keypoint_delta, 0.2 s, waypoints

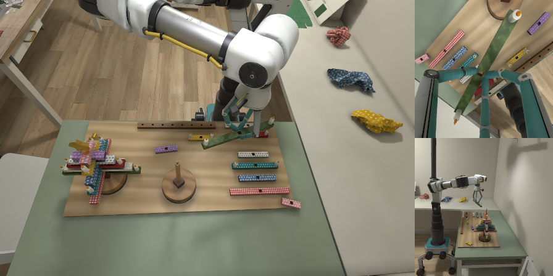R 143 513 339, 1 100 -1, -36 1 93, 11, tips 0 -22 198, 5 5 196, -3 5 196. Base. Camera 740, 8 85 51, 100 -9 0

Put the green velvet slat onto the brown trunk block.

R432471463515499482488501511t500535487i484474487m515471486 B500500500
